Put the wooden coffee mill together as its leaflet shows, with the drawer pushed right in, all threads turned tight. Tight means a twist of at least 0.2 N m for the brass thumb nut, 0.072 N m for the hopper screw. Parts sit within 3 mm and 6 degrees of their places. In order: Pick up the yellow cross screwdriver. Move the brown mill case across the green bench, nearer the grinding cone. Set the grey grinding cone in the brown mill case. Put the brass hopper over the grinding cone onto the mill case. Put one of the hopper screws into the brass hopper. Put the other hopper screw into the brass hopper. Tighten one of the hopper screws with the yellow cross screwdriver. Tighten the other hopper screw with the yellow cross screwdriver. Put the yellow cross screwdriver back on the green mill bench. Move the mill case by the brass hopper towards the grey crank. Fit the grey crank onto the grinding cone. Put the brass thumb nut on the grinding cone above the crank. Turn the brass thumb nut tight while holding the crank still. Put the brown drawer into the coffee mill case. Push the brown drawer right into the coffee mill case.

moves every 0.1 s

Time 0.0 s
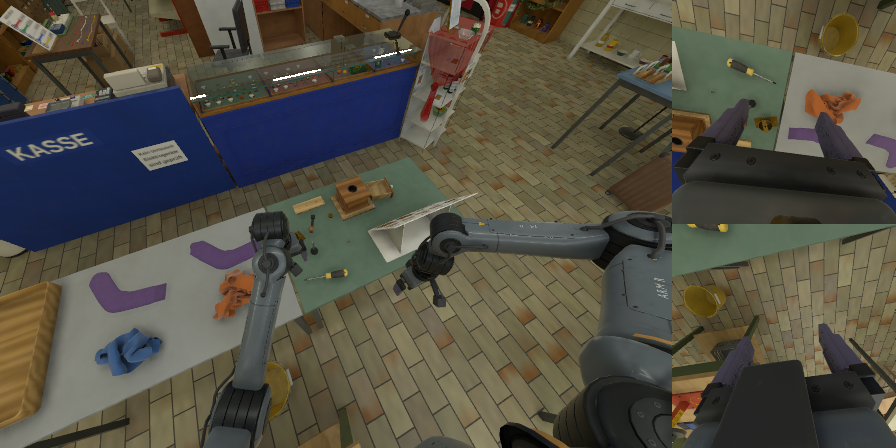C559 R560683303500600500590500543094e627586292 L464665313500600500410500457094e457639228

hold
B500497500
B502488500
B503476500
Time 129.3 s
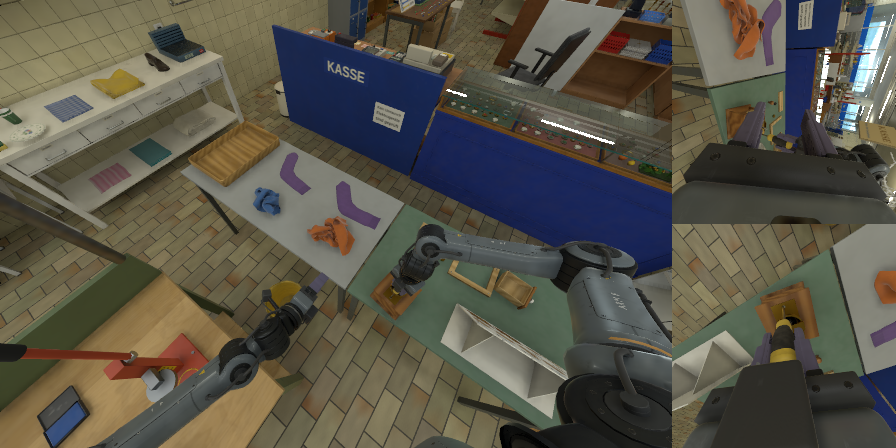C559 R556700306500600500450500587030e622605288 L489671302546547576542414528052e397624202

R500503500500557500500
R500503500500558500500
R500503500500558500500e500503498
R500503500500557500500
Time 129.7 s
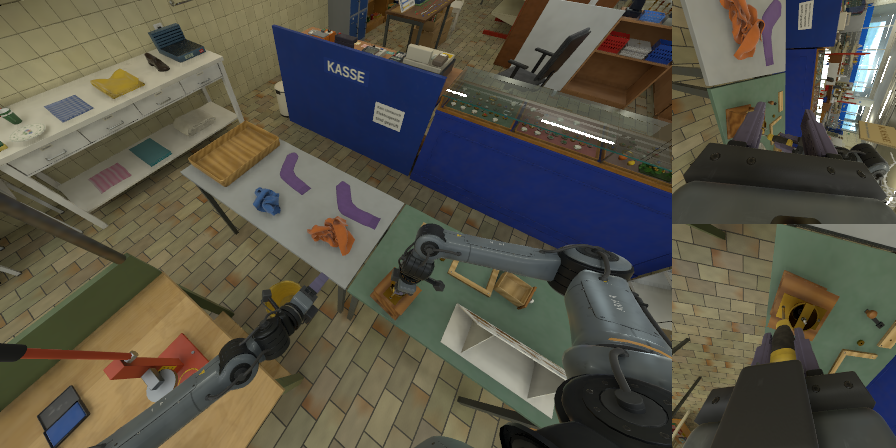C559 R556700306500600500534500594030e622607287 L489672302546547576542414528052e397624202

R500503500500558500500
R500503499500558500500
R501503499500557500500
R501503499501557500500
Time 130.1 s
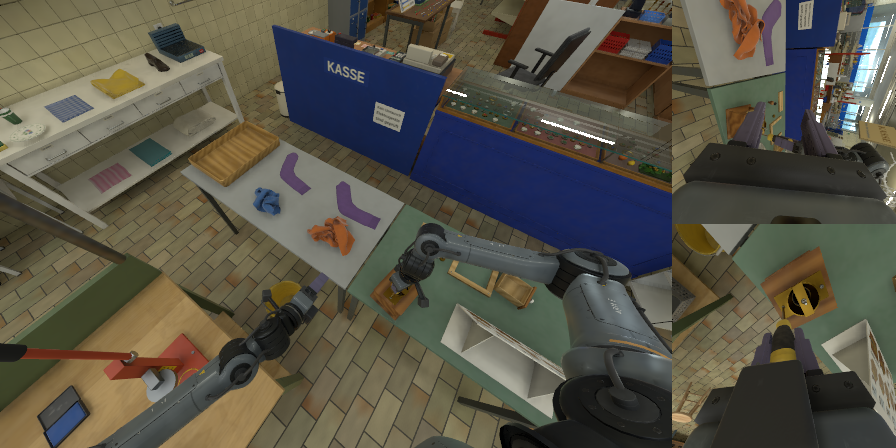C559 R556700306500600500594500535030e622609285 L489672302546547576542414528052e397624202

R501503499501554500500
R500503500500534500500
R500503500500512500500
hold
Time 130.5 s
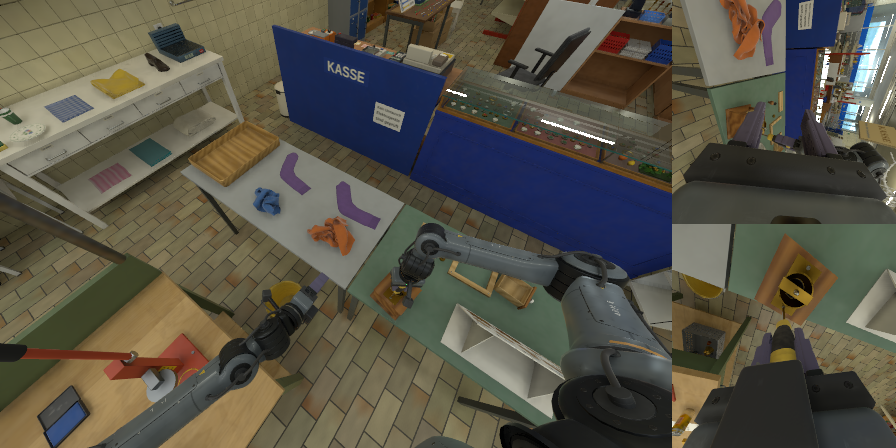C559 R556701306501600499600499495030e622611284 L489672302546547576542414528052e397624202

hold
R500499499
R500496499500497501500
R500496500500477501500
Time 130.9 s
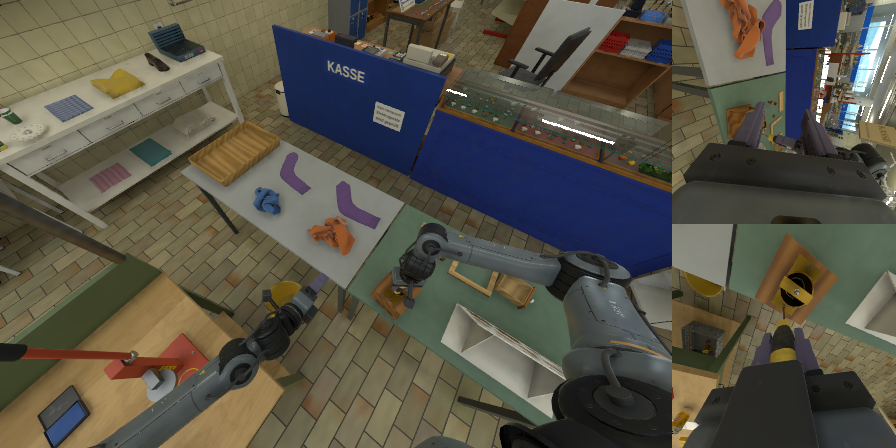C559 R556700306500600500600500497030e623610284 L489672302546547576542414528052e397624202

R500498501500455500500
R500500500500446500500e499493506
R500500500500445500500
R500499500500445500500
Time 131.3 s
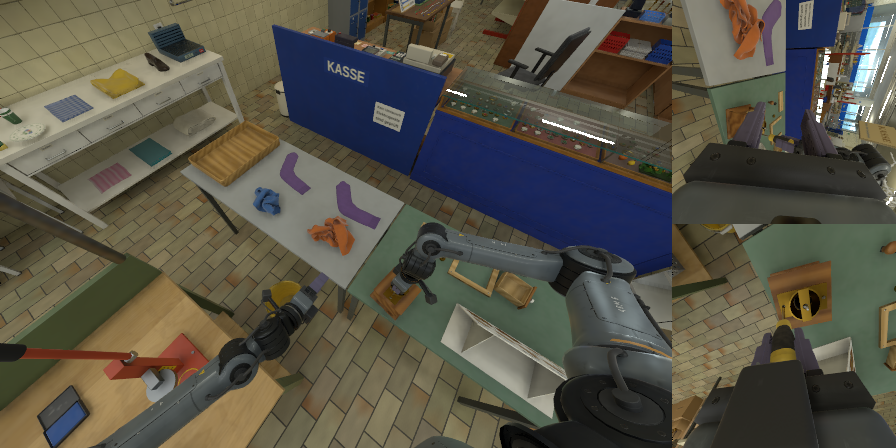C559 R556699306500600500567500574030e623607286 L489671302546547576542414528052e397624202

R500500499500445500500
R500500500500445500500
R500500500500445500500
R500500500500444500500
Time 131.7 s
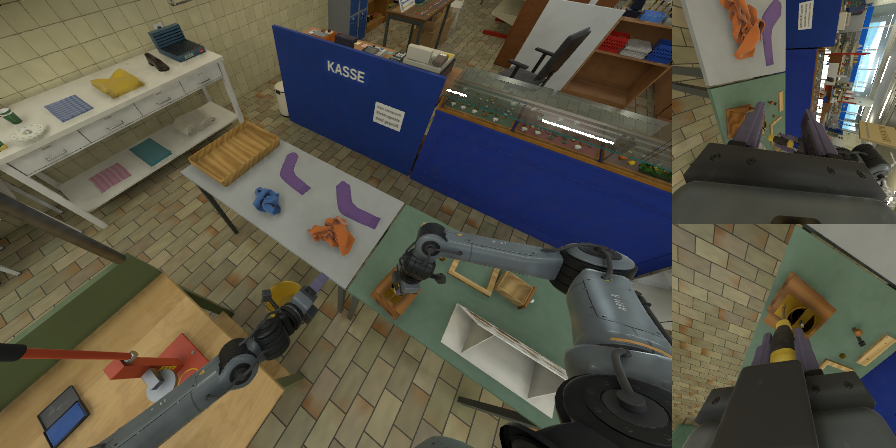C559 R556699306500600500488500599030e623606287 L489671302546547576542414528052e397624202

R500499500500444500500
R500500499500445500500
R500500499500445500500
R500500500500444500500
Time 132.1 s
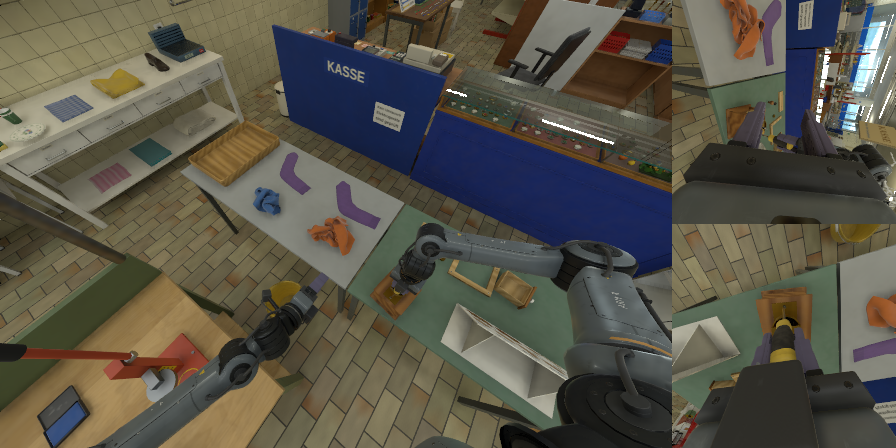C559 R556699306500600500417501556030e622605288 L489671302546547576542414528052e397624202

R500500500500444501500
R501500500500445501500
R501499500500445500500
R500499500500444500500e499493505
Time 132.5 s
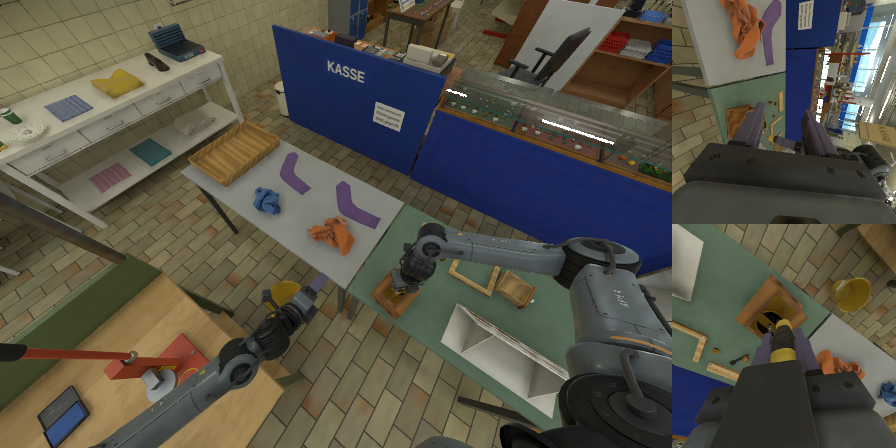C559 R556699306500600500401500484030e623603289 L489671302546547576542414528052e397624202

R500500500500444500500
R501500501500445500500
R500500500500445500500
R500500500500445500500
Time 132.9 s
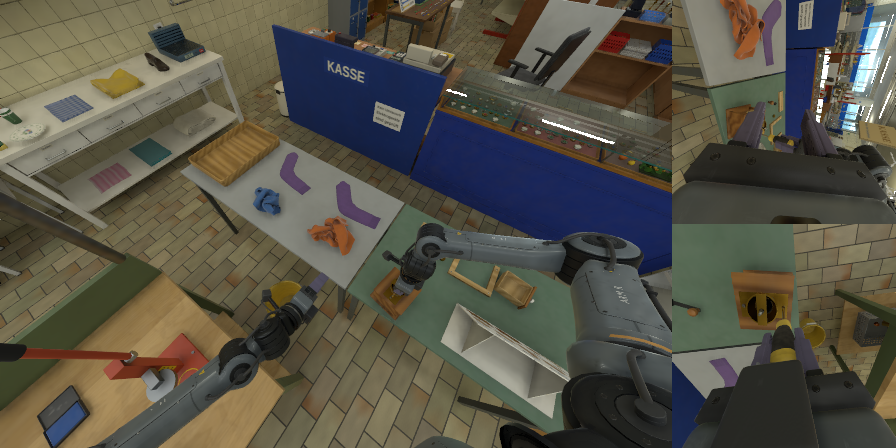C559 R556699306500600500457500410030e622601290 L489671302546547576542414528052e397624202

R500500501500448500500
R501503500500468500500
R500505500500493500500
R500504500500522500500
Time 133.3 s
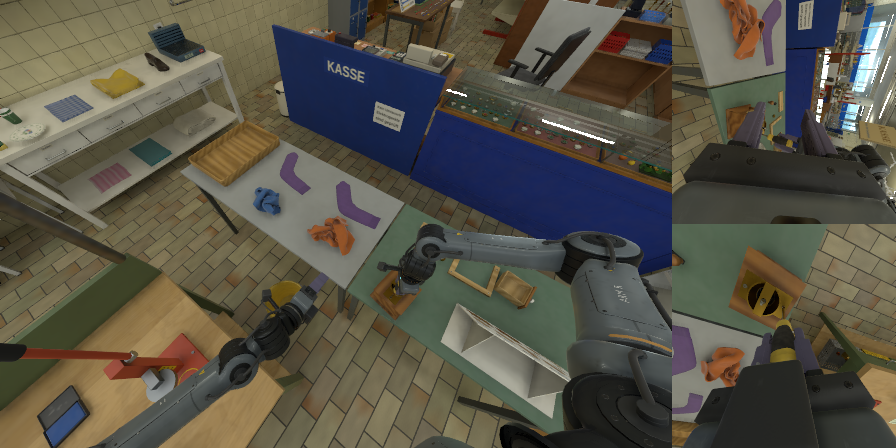C559 R556700306500600500492500400030e622601291 L489671302546547576542414528052e397624202

R500503500500545500500
R500503499500555500500
R500503499500557500500
R500503499500557500500
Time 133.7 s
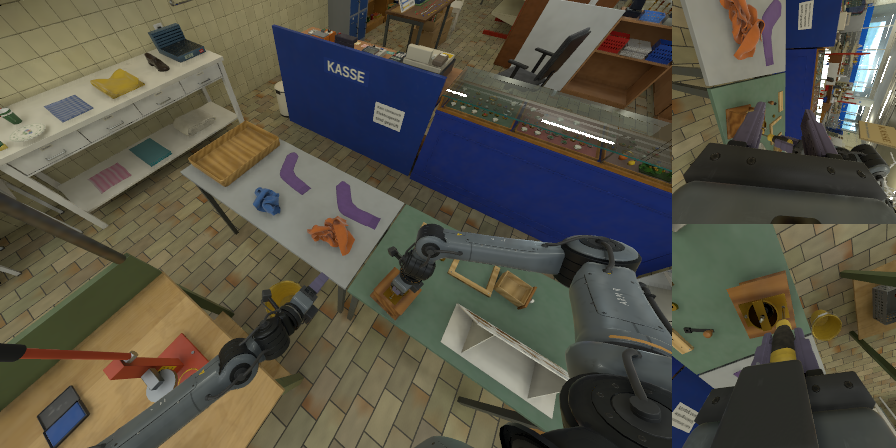C559 R556700306500600500426500433030e622603290 L489671302546547576542414528052e397624202

R500503499500556500500
R500503499500557499500
R500503499500557499500e499503499
R500503499500556500500
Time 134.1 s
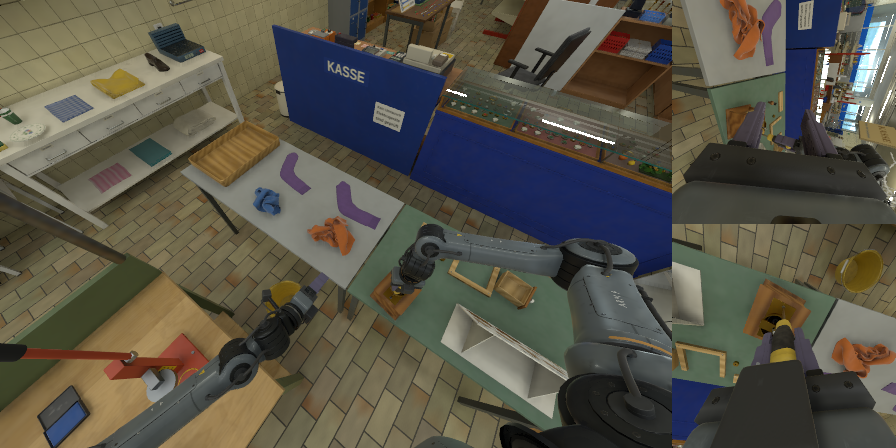C559 R556701306500600500403500523030e622604289 L489671302546547576542414528052e397624202

R500503499500557500500
R500503499500557500500
R500503500500557500500
R500503500500557500500
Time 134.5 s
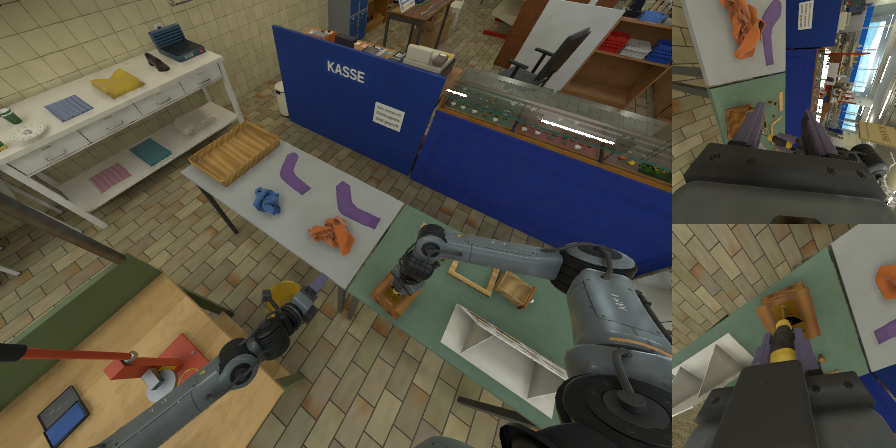C559 R556701306500600500445500583030e623606287 L489672302546547576542414528052e397624202

R500503500500556500500
R500503500500557500500
R500503500500557500500
R500503499500556500500
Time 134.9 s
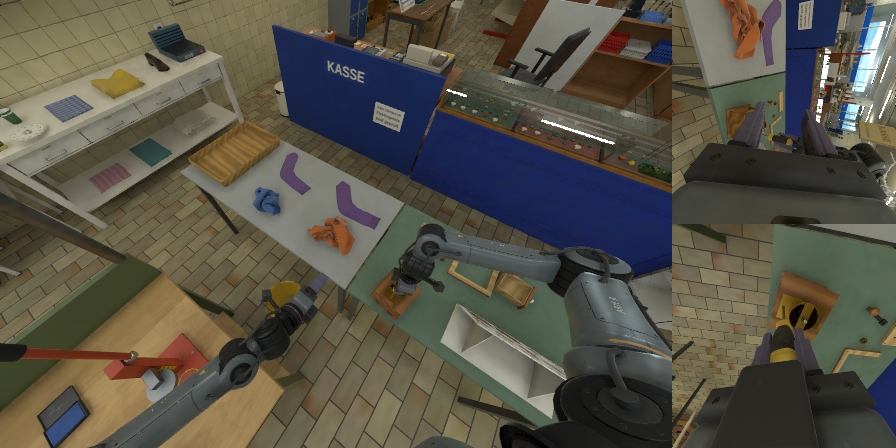C559 R556701306500600500537500593030e622608286 L489672302546547576542414528052e397624202

R500503499500557500500e500502499
R500503499500557500500
R500503500500556500500
R500503499500557500500
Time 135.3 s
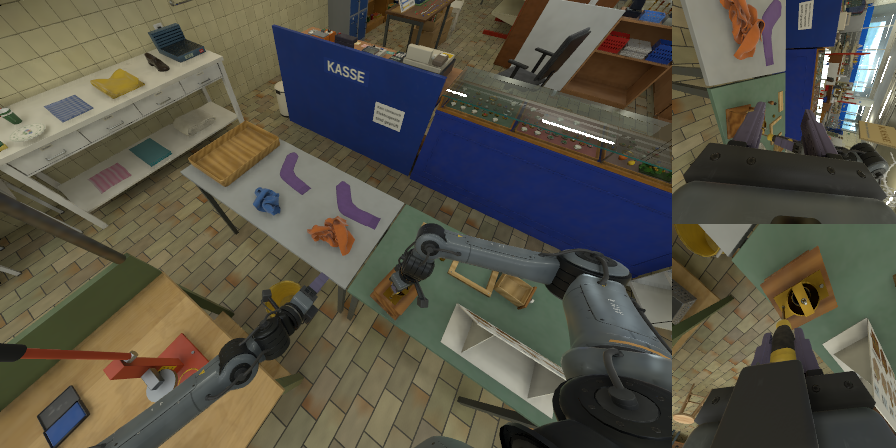C559 R556700306500600500595500533030e622609285 L489671302546547576542414528052e397624202

R501503499500553500500
R501503499500533500500
hold
R500503499
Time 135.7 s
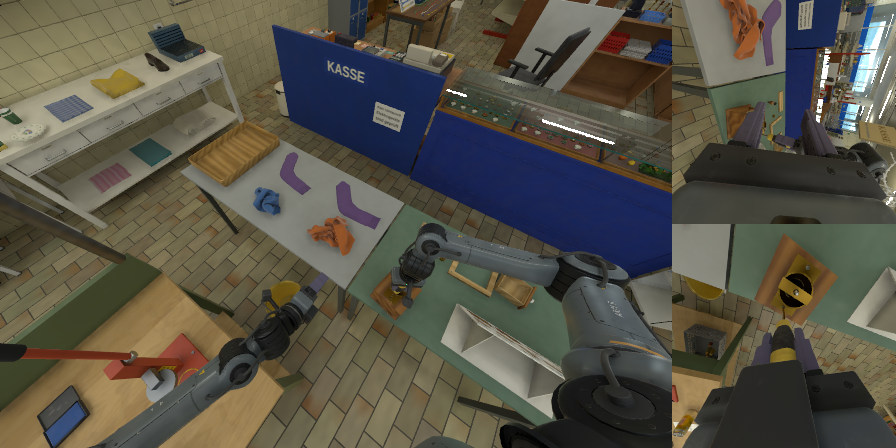C559 R556701306500600500600500494030e622611284 L489671302546547576542414528052e397624202

R500503499500501500500
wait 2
R500500499
R500497499500496500500
R500496500500476500500e502490506
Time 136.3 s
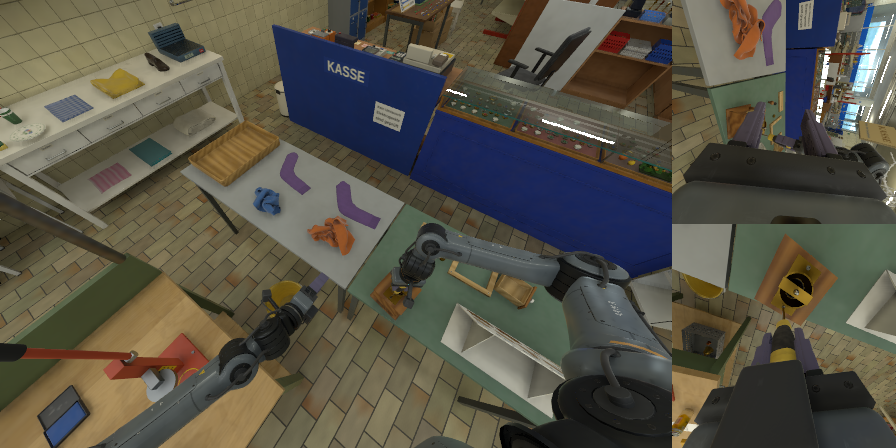C559 R556700306500600500600500501030e622611284 L489671302546547576542414528052e397624202

R500498500500456501500e501487508
R500499500500447500500
R500500499500445500500
R499500500500444500500
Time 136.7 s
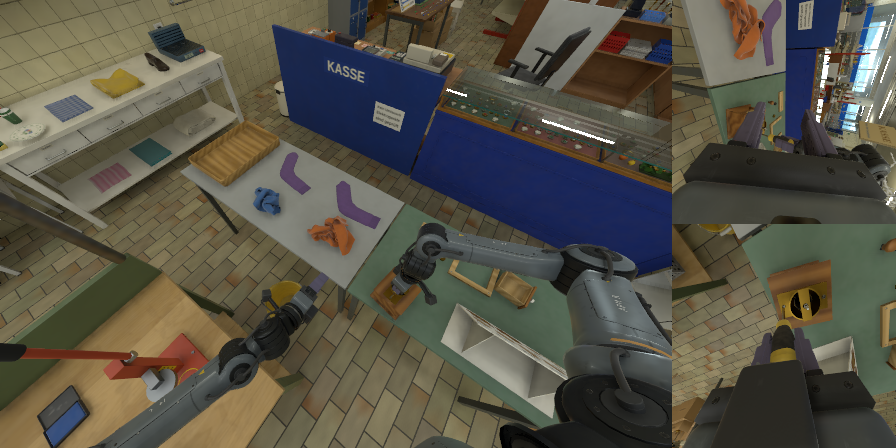C559 R556699306500600500568500573030e623607287 L489671302546547576542414528052e397624202

R500500500500445500500
R499500500500445500500
R500500500500444500500
R500500500500444500500
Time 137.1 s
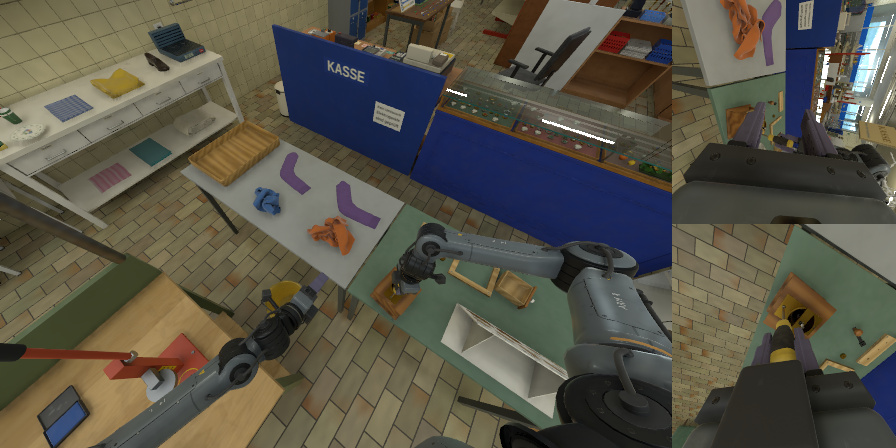C559 R556699306500600500489500599030e623605288 L489671302546547576542414528052e397624202

R500499500500445500500
R500499499500445500500e499494504
R500500499500445500500
R500500500500445500500
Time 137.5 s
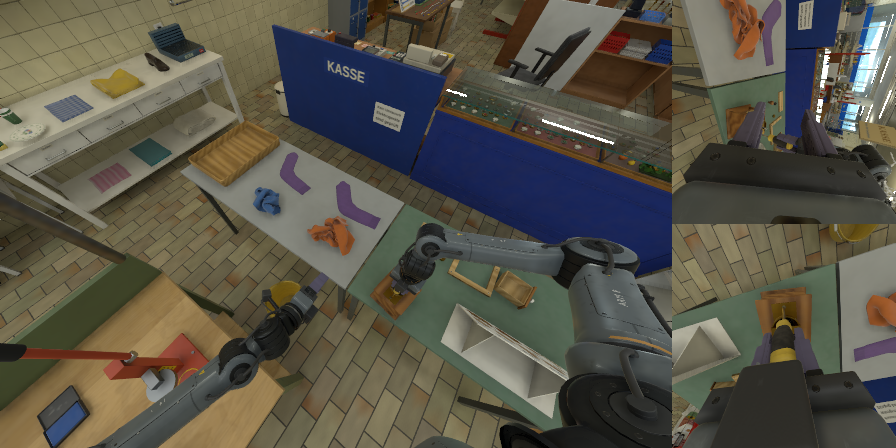C559 R556700306500600500418500557030e622603289 L489671302546547576542414528052e397624202

R501500500500444500500
R501500500500444500500
R501500500500445500500
R500499500500445500500
